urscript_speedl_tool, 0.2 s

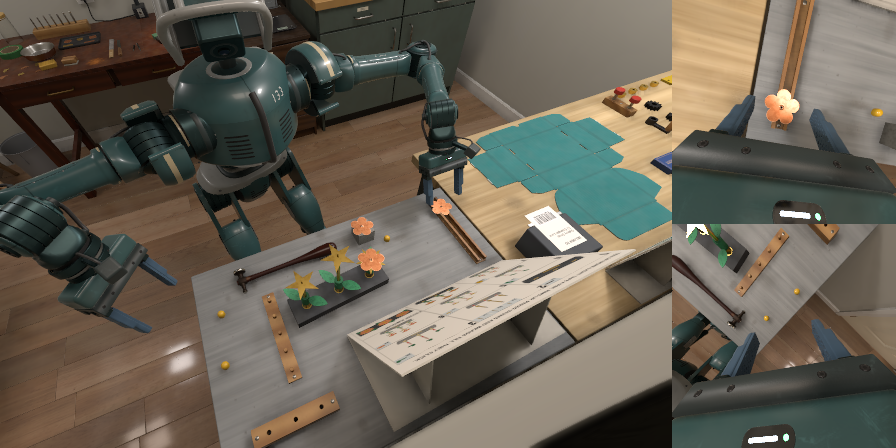R -316 502 224, 35 94 -7, -20 0 -98, 74. L 268 633 575, 17 91 -38, -92 1 -40, 78. Base. Camera 694, -2 79 61, 100 2 0

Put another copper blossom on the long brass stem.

speedl(in_tool([0.000, 0.000, 0.000, 0.00, 0.00, 0.00]), a=5) # right
rq_move(83) # right
speedl(in_tool([-0.002, 0.000, 0.004, 0.00, 0.00, 0.00]), a=5) # left
rq_move(75) # left
set_base([0.000, 0.000, 0.00])
